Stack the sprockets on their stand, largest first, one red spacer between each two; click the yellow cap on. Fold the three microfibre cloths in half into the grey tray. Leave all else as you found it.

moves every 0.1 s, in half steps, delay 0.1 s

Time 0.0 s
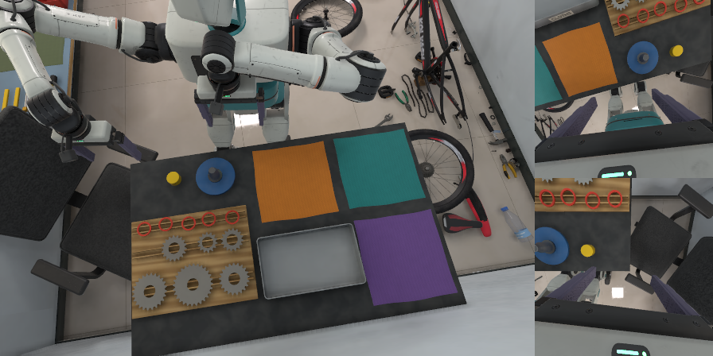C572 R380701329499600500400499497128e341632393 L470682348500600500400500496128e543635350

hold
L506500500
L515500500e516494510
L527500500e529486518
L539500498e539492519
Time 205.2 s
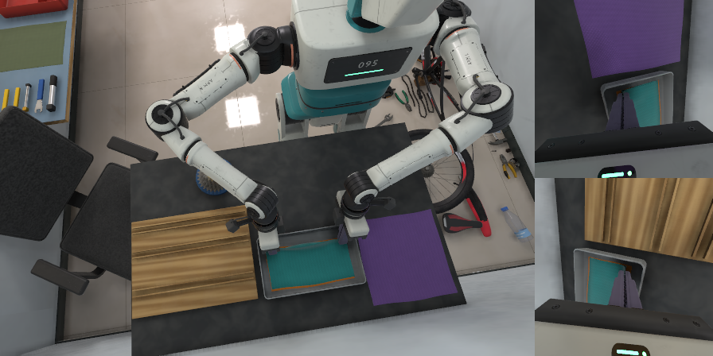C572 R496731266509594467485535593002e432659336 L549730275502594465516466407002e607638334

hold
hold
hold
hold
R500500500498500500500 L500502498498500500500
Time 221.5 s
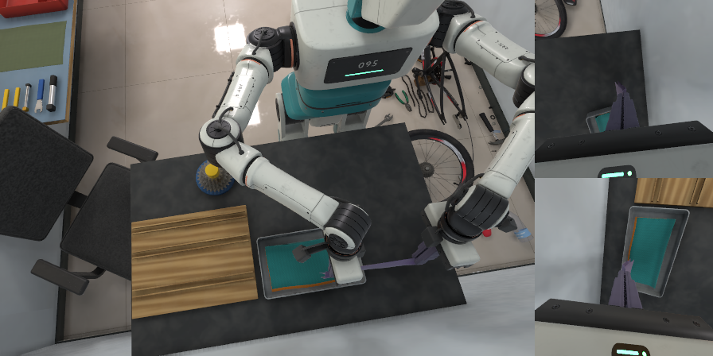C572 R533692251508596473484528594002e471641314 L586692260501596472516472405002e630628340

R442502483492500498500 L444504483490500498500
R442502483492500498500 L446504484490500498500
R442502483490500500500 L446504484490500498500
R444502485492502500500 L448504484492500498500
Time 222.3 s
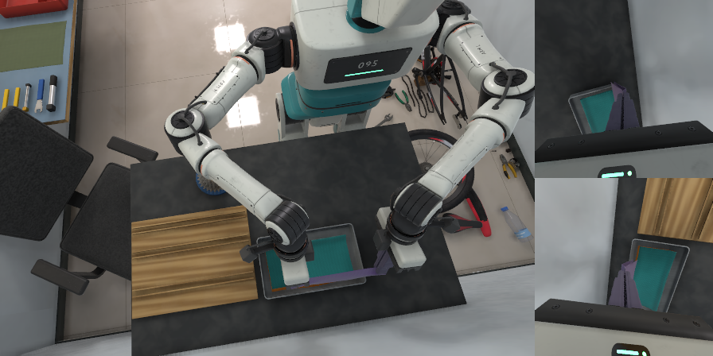C572 R509693244511591461485540590002e449646323 L562693253503591460515460410002e610630337

R467502490494500501500 L471504490494500499500
R471502490496500501500 L475502491494500499500
R477500493496500499500 L479502492
R481500494 L485502493496498499500
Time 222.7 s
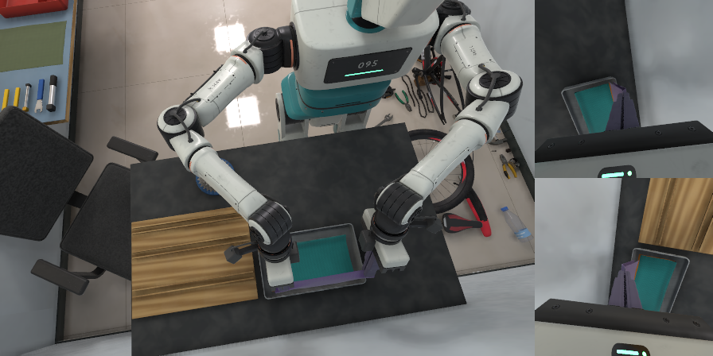C572 R502694242511590458485544589002e445647325 L555694252503590457514457411002e604632336

R485500495 L489502494
R491500496498502500500 L493500497498500498500
R494500499
hold
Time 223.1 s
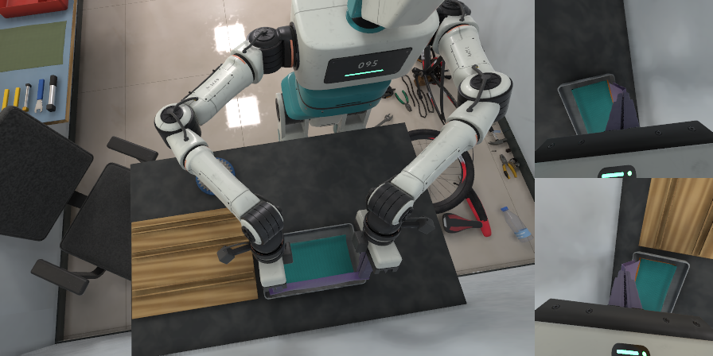C572 R500694242511589457485545588002e444647326 L553694251504590456514456412002e602632336

hold
R500500500500500502500
hold
hold
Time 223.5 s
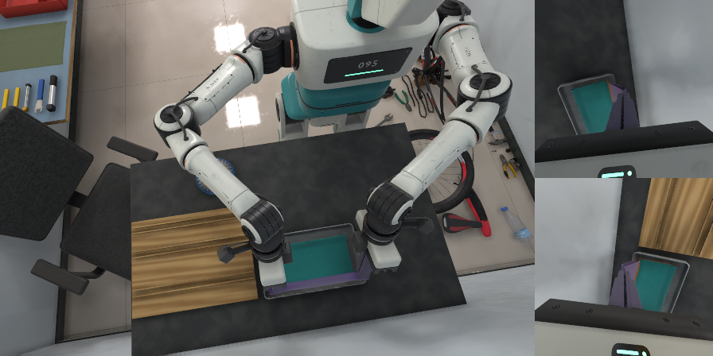C572 R500694242511589457485545588002e444647326 L553694251504589456514455412002e602632336

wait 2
R498502500 L502504498
R498506500 L502508498
R498512500 L502512500
R498516500 L502516502
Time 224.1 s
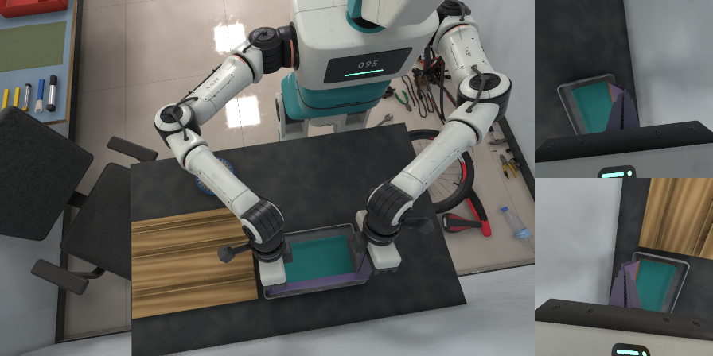C572 R500695242511589457485545588002e443648326 L553695251504589456514455412002e602633336

R498522500 L502522500498500500500
R498526500498500500500 L502526500
R498530502e491506506 L502528502
R497530506 L501530504
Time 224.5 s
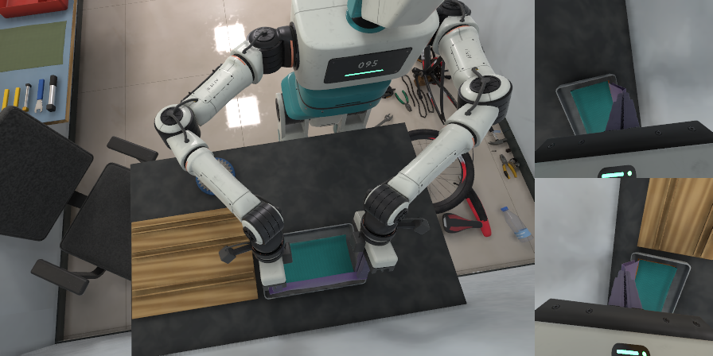C572 R500699242511589456485545588002e443649326 L553699251503589455514455412002e603634336

R496528509 L500530510
R495528513 L501528515
R495526517 L501526518
R496522522 L500524522e507490503
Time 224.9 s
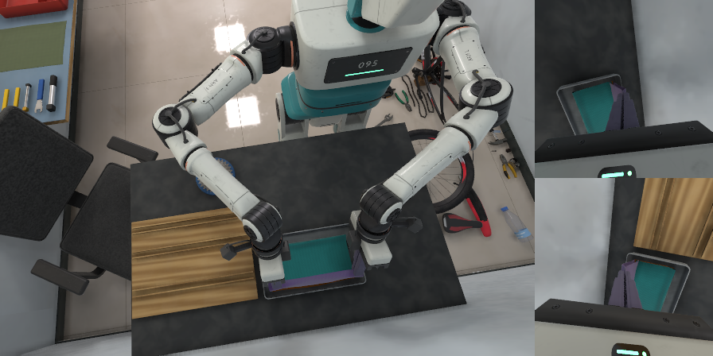C572 R500705244511589456485546588002e441651328 L553705253503589455514455412002e605635335

R493520523 L499522524e506488503
R493520525 L499520524498498500500e508492502
R493522525498500500500 L499520524
R493522523 L499520524
